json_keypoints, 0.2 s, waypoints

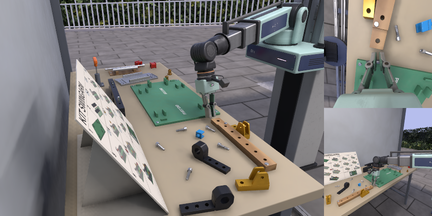R 586 274 828, -6 24 -97, 97 23 0, 7. Base. Camera 1010 989 1237, -28 -86 -43, -95 32 -3
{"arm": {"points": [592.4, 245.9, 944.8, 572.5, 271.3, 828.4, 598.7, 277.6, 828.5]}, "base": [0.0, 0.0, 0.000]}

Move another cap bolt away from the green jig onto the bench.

{"arm": {"points": [606.3, 252.6, 964.4, 593.2, 278.4, 847.5, 613.1, 280.5, 847.4]}, "base": [0.0, -0.1, 0.000]}
